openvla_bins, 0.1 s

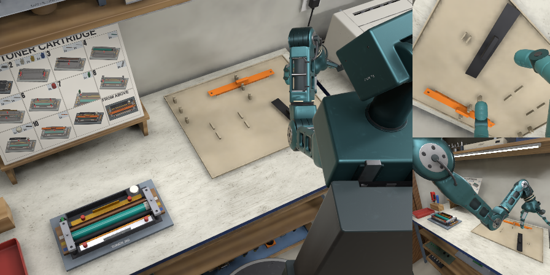R 318 -167 1497, -2 60 80, -80 47 -37, 134, tips 0 -122 127, 45 26 152, -45 26 152. Base. Camera 1252, 3 -60 -80

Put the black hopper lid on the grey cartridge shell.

128 132 134 128 128 128 231 128 128 128 128 128 128 128 128 128 128 128 128
